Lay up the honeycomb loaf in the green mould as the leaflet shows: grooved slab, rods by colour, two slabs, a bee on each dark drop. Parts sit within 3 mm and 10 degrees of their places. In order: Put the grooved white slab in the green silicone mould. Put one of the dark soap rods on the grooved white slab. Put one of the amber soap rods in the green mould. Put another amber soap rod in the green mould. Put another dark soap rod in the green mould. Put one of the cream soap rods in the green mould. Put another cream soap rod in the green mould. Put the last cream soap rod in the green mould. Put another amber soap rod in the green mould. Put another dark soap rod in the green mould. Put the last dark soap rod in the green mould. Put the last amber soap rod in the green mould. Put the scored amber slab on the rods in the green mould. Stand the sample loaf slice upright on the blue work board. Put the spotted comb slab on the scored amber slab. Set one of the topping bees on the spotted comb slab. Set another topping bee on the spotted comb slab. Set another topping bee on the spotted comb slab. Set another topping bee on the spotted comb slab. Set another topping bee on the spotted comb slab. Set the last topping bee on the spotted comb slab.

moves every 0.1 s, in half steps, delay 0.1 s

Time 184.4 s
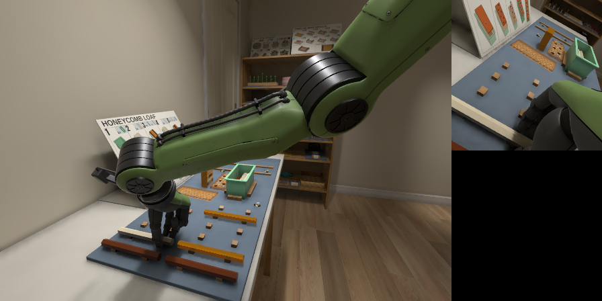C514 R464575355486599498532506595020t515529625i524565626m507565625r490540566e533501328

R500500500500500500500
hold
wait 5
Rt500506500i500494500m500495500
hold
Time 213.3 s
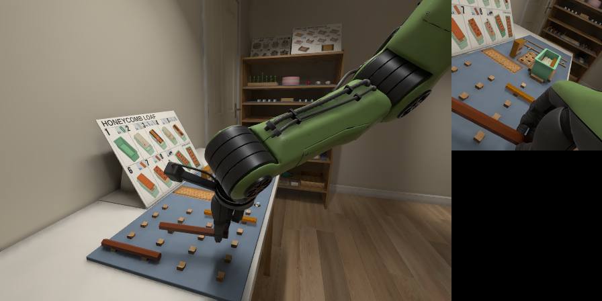C514 R494564347481598511517492598009t515535624i523559626m507559625r490541558e564496344

R476488610514458504500
R478490612514456502500
R482492613512456498500r500502499
R484492611510456497500
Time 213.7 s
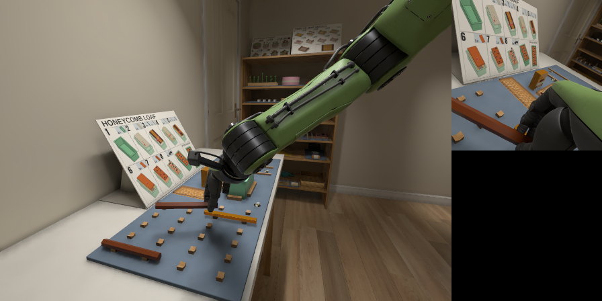C514 R488562371475596514487482597009t515535624i523559626m507559625r490542556e565484359

R488488611509454495500
R494482612507452493500
R502476609505454489500
R511474606504454486500
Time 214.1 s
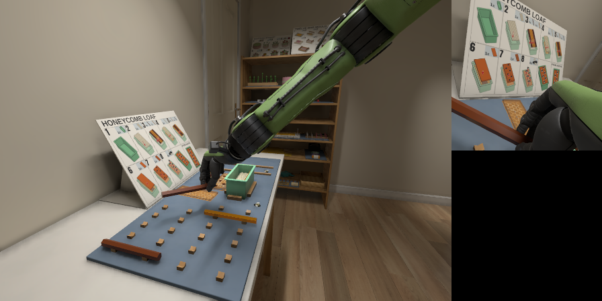C514 R485560395475596512454477586009t515535624i523559626m507559625r490544555e565471368

R522470601500456484500
R534466597498460484500
R547462589498462482500
R558458582498464482500
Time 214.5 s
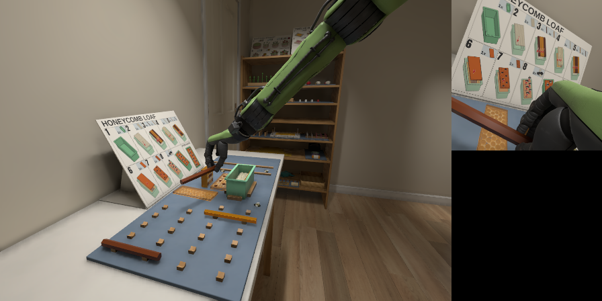C514 R490554417483598506427483566009t515535624i523559626m507559625r490544555e563460373

R565454575498466484500
R570450565498470484500
R572450553498474486500
R569450545500478488500
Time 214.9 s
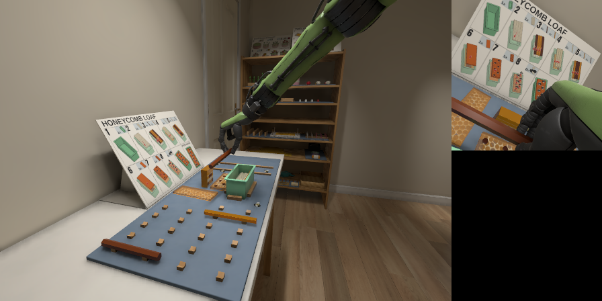C514 R504544433495600502411494546009t515535624i523559626m507559625r490544555e564456375

R558458533499482490500
R542466519499488494500
R523482509499494496500
R508494503500498498500
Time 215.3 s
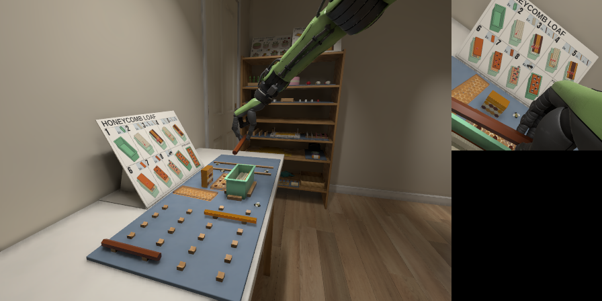C514 R516535441501600501406501534009t515535624i523559626m507559625r490544555e565455376

hold
hold
hold
R500510498e500510500
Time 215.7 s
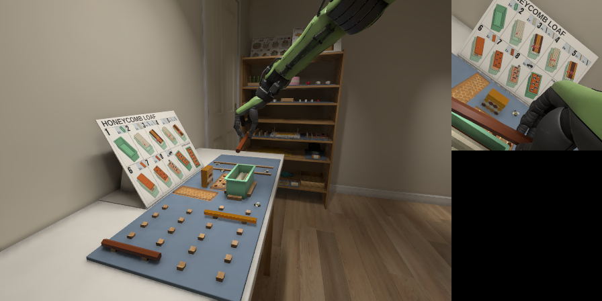C514 R517534442502600502406502533009t515535624i523559626m507559625r490544555e565455376

R500526498e500526500
R500542500e500540500
R498550500e500548500
R498550500e500548500
